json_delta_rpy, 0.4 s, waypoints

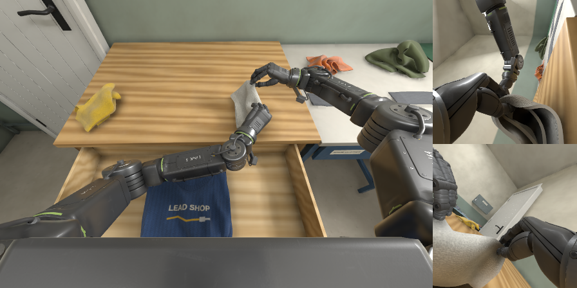R 639 -139 243, 17 77 -62, 13 60 79, 3, tips 12 31 105, 18 46 106, 4 47 106, -11 39 102, -23 40 92. L 517 -146 219, 89 -13 -44, -24 68 -69, 2, tips 13 -29 105, 17 -45 106, 2 -43 107, -11 -39 103, -23 -40 92. Base. Head 0 57. Camera 124 0 637, 54 0 -84, 0 -100 0

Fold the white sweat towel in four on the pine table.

{"right": {"position": {"x": 0.0, "y": -4.0, "z": 0.0}, "rotation": {"roll": 0.2, "pitch": 0.0, "yaw": -0.1}, "grip": 0.00, "thumb": {"thumb_x": 1.6, "thumb_y": 14.2, "thumb_z": -5.0}, "index": {"index_x": -1.2, "index_y": -10.8, "index_z": -4.1}, "middle": {"middle_x": -0.4, "middle_y": -5.7, "middle_z": -2.3}, "ring": {"ring_x": 0.1, "ring_y": 0.2, "ring_z": 0.4}, "little": {"little_x": 0.1, "little_y": 0.7, "little_z": 0.0}}, "left": {"position": {"x": 0.0, "y": -4.0, "z": 0.0}, "rotation": {"roll": 0.2, "pitch": 0.0, "yaw": -0.1}, "grip": 0.00, "thumb": {"thumb_x": 0.8, "thumb_y": -16.7, "thumb_z": -5.7}, "index": {"index_x": -0.6, "index_y": 10.5, "index_z": -4.1}, "middle": {"middle_x": 1.2, "middle_y": 6.4, "middle_z": -3.2}, "ring": {"ring_x": 0.2, "ring_y": 0.8, "ring_z": -0.4}, "little": {"little_x": 0.1, "little_y": -0.2, "little_z": 0.0}}}
